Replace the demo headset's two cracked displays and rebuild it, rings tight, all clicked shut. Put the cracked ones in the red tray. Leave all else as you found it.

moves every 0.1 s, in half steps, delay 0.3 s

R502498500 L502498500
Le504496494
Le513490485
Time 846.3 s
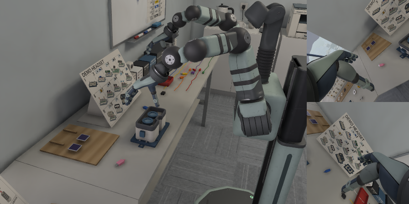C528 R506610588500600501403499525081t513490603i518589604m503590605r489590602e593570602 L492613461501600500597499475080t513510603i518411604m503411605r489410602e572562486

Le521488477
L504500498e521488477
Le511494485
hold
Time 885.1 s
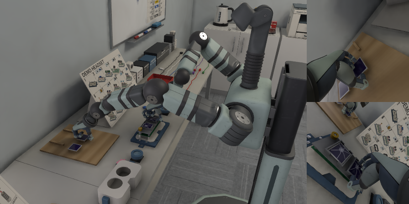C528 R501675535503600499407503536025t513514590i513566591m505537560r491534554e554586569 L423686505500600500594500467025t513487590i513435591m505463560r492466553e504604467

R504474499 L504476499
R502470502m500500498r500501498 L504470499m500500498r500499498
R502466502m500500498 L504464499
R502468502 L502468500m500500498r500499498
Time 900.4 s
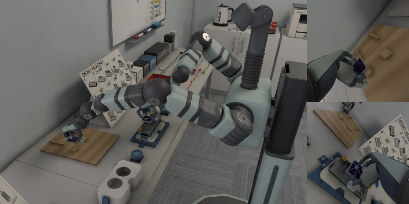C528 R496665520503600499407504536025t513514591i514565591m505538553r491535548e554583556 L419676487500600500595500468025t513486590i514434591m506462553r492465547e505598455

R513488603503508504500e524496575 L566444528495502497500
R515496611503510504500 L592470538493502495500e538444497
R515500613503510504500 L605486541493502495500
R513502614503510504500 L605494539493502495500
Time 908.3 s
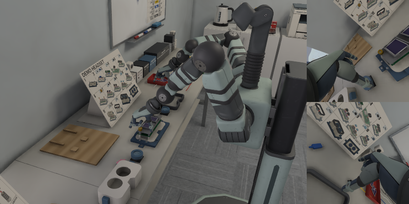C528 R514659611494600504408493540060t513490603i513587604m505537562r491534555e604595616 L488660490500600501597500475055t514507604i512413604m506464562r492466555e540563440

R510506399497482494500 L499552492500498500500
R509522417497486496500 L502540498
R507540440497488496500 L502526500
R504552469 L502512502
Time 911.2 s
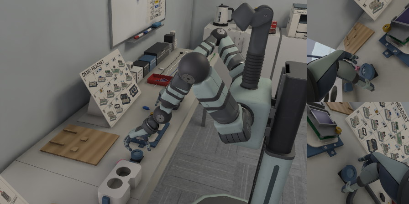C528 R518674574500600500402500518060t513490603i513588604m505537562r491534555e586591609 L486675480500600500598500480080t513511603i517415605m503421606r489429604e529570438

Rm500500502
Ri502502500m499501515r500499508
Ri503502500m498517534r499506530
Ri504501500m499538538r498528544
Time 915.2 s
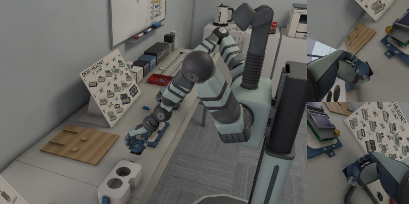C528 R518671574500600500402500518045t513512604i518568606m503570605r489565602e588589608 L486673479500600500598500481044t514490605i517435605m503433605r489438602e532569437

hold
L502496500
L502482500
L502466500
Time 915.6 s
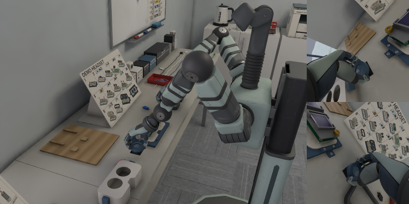C528 R518671574500600500402500518044t513511605i517567606m503569605r489564602e588589608 L486673479500600500598500481044t513490605i517435605m503433605r489438602e532569437

L503444506
L507432515498500498500r500502500
Rt499517497r500499500 L512438543493500495500e536474532
L517454570490500492500e519478570
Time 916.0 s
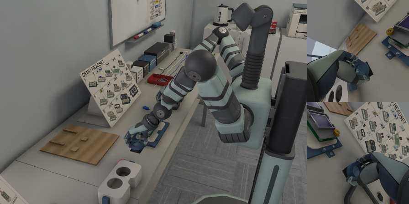C528 R518671574500600500402500518044t514511605i517567606m503569605r490563602e588589608 L486669479500600500598500480044t513490604i517435605m503433605r490438602e535567436

L521476592488500490500e508484596
L523490600486500490500e502494608
L523498602486502490500
L525498599488502490500
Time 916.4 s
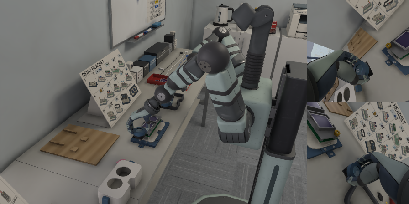C528 R518671574500600500402500518044t513511605i517567606m503569605r489564602e588589608 L488657488503600496598496480044t513490604i517435605m503433605r489438602e543562442

L523498589490500490500
L520502574490500492500
L513516550495502495500
L507530529497502496500
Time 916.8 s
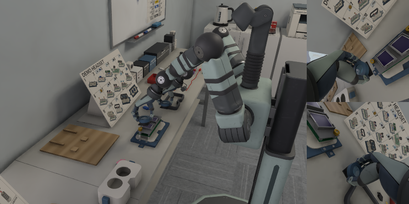C528 R518671574500600500402500518044t513511605i517567606m503569605r489564602e588589608 L492656509511598486597487480044t513490604i517435605m503433605r489438602e544562464

L502530510
L500522500
L501510496
hold
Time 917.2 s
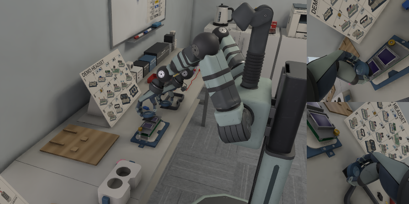C528 R518671574500600500402500518044t513511605i517567606m503569605r489564602e588589608 L495659521515597480596481480044t513490604i517435605m503433605r489438602e543566476

hold
hold
hold
hold
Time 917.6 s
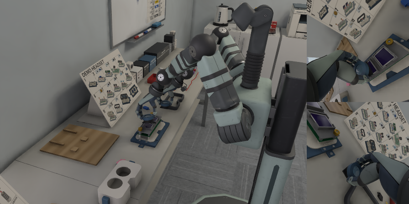C528 R518671574500600500402500518044t513511605i517567606m503569605r489564602e588589608 L495662521515597480596481480044t513490604i517435605m503433605r489438602e542567478

hold
hold
L499500496
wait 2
L502498498
hold
L502506498
L502514498502502502500
L502518498
L500514500
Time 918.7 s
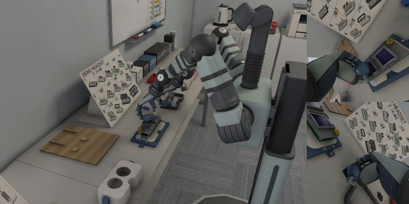C528 R518671574500600500402500518044t513511605i517567606m503569605r489564602e588589608 L495662521515597480596481480044t513490604i517435605m503433605r489438602e542567477

L500508500
L502502500502500500500
L502500500506498497500
L502500498511496496500
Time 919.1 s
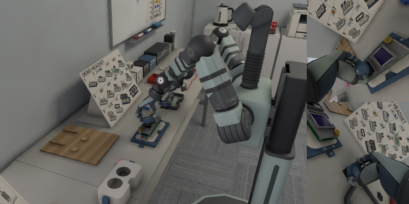C528 R518671574500600500402500518044t513511605i517567606m503569605r489564602e588589608 L495665521515597481596481479044t513490604i517435605m503433605r489438602e540568478

L499502494523496492500
L498504490529494491500
L495504493522496496500
L493502497511498506500
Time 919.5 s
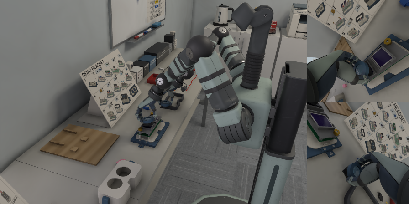C528 R518671574500600500402500518044t513511605i517567606m503569605r489564602e588589608 L495666522516598485596481480044t513490604i517435605m503433605r489438602e539568477

L498502498503500518500
L504502497500502524500
L508504497503502526500
L507504495504500524500
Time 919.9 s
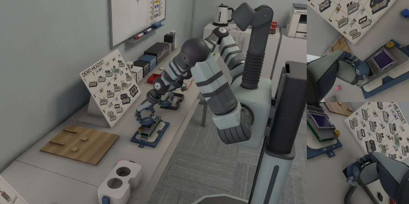C528 R518671574500600500402500518044t513511605i517567606m503569605r489564602e588589608 L494667521520598500596481480044t513490604i517435605m503433605r489438602e534568469

L505504495501500514500
L503502495497500505500
L503502495496500501500
hold
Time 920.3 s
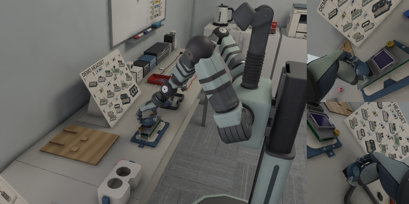C528 R518671574500600500402500518044t513511605i517567606m503569605r489564602e588589608 L495668521502600502598499479044t513491604i517436605m503434605r489438602e539567473

hold
L501500496500510500500
L501500496500520500500
L501502496500530500500
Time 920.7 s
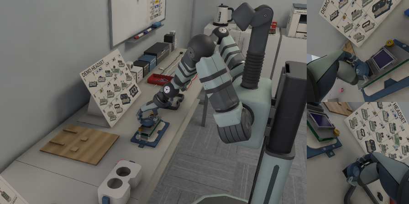C528 R518671574500600500402500518044t513511605i517567606m503569605r489564602e588589608 L495668521499600500598501479044t513491604i517435605m503433605r489438602e540567475

L501502496500536500500
L501500496500540500500t497482498m501504499
L499500496500540500500
L500500498500526500500
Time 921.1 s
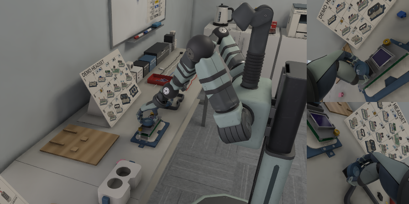C528 R518671574500600500402500518044t513511605i517567606m503569605r489564602e588589608 L495668521499600500594501467044t514491604i517435605m503433605r489439602e538566471

Lt495482497
hold
hold
hold
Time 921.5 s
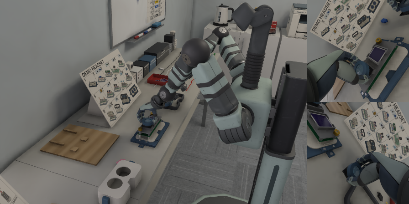C528 R518671574500600500402500518044t513511605i517567606m503569605r489564602e588589608 L496668521499600501583501445044t515491605i517435605m503434605r489439602e534567463

L499500496500502500500t497490499i500505499m500502499
Lt500499500i500501500m500501500r500501500
L499498496t500501500i500499500m500499500r500499500
R502496498
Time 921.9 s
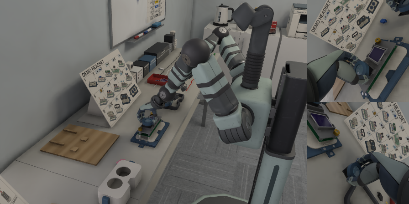C528 R518671574500600500402500518044t513511605i517567606m503569605r489564602e588589608 L496668521499600501583501445044t514491604i517435605m503433605r489439602e533567463

R502482498 L500496498t499500500i500499500m500499500r500498500
R501464496 L502492498t499501500i500499500m500498500r500498500
R498444490 L502478498t499504500i500496500m500495500r500495500
R494432481502498498500e509472480 L501466494t498507500i500491500m500492500r500489500
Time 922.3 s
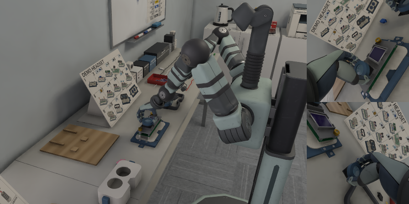C528 R518671574500600500402500518044t513511605i517567606m503569605r489564602e588589608 L495668521499600501583501444047t515493604i517434605m503433605r489439602e533567462

R484442456503498493500 L495460471500498500500t498507500i500490500m500492500r500486500
R471460430506500489500 L485464442500494500500t499499500i500497500m500499500r500494500
R461476412508500486500 L476478413500492500500t499500500i500498500m500498500r500496500
R458488404507498484500 L471492398500492500500t499503500i500495500m500495500r500494500
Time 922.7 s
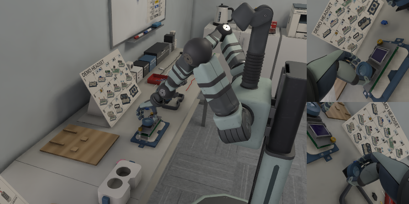C528 R517663573500600500402500518044t513511605i517567606m503569605r489564602e591584606 L495665521499600501583501444053t515495605i517431605m503429605r489434602e535565460

R460496404506498487500 L470498394500492500500t499508500i500492500m500491500r500491500e496516401
R460496408506498487500 L472500393500492500500t500510499i500490499m500490500r500491500e499522398
R466498417506498489500 L472500393500492500500t500508499i500492499m500491500r500493500
R470500428504498491500 L473498397500492500500r500494500
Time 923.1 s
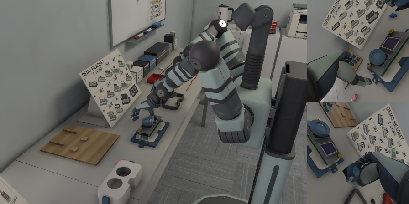C528 R510655556510599505402509517044t513511605i517567606m503569605r489564602e577575588 L491659504499600501585501448064t513499605i518422606m503422605r489422602e538564444

R481508451503500493500 L477498409498492500500e501556394
R491518475501500496500 L479498422498494500500e481596377
R496524489 L480496426498494500500e475628376
R497522494 L476496415498492500500e481648390
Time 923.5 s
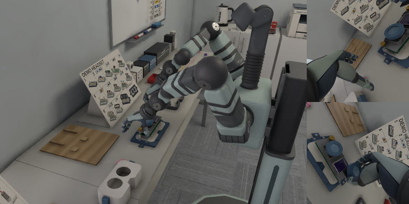C528 R502655537519598509403517516044t513511605i517567606m503569605r489564602e565574569 L484660482500600501588501453080t512510603i518412605m503411605r489412602e540569422

R502518500500500500500 L474496403500492500500e493654410
L475498397500490500500
R502502502 L475498399498490500500
L477504409498492500500
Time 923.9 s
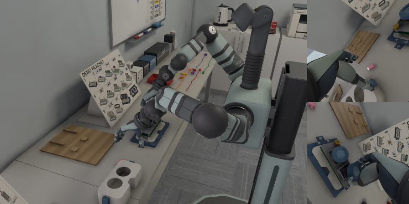C528 R500660533521597509403519516044t513511605i517567606m503569605r489564602e561577565 L480660465500600501590500457080t512510603i518413605m503410605r489410602e536595397

R502498502 L481510422498494500500
L487522443498494500500
L491530465e509538494
Re494506501 L495528483e509520496
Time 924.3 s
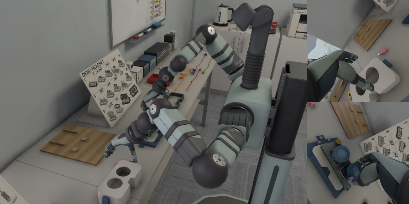C528 R500661533521597510403519516044t513511605i517567606m503569605r489564602e560577565 L474661444500600501592500462080t512510603i518413605m503410605r489410602e538622386

L499522494
hold
L502500502
L502498502
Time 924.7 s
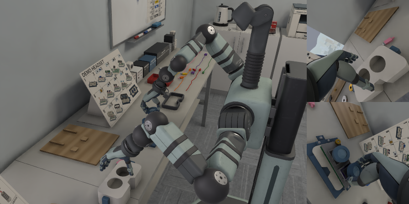C528 R500661533521597510403519516044t513511605i517567606m503569605r489564602e560577565 L472667435500600501593500464080t512510603i518413605m503410605r489410602e540632385

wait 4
R503500504 L505496503
hold
L503498504
hold
